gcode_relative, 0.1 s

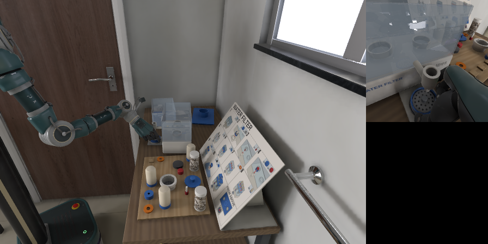R 572 -224 24, 47 4 -88, 9 -100 1, 34, tips 14 14 124, 15 80 126, 6 45 63, -10 43 56, -22 42 51. Base. Camera 138 -1043 628, 53 70 -49, 80 -60 0

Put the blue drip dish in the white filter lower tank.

G91 G1 X0.0 Y0.0 Z0.0 A0.0 B0.0 C0.0 S37.0
M100 (thumb) 0.1 -2.5 0.3
M100 (index) 0.3 1.8 0.2
